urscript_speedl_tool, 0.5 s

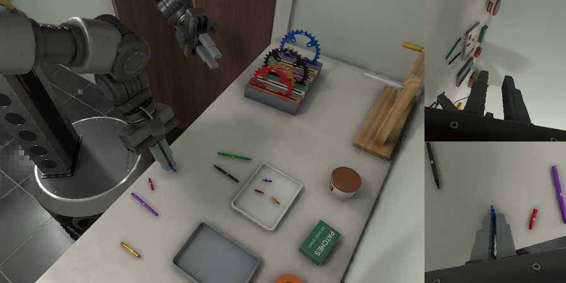R -114 563 398, 30 92 -26, -66 0 -75, 5. L -9 453 618, 48 17 -86, 25 -97 -6, 20. Camera 594, -2 78 63, 100 3 0

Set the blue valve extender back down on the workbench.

speedl(in_tool([-0.010, 0.008, 0.024, -0.01, 0.00, 0.00]), a=5) # right
rq_move(208) # right
speedl(in_tool([-0.002, 0.001, -0.001, -0.01, 0.00, -1.03]), a=5) # left
rq_move(208) # left
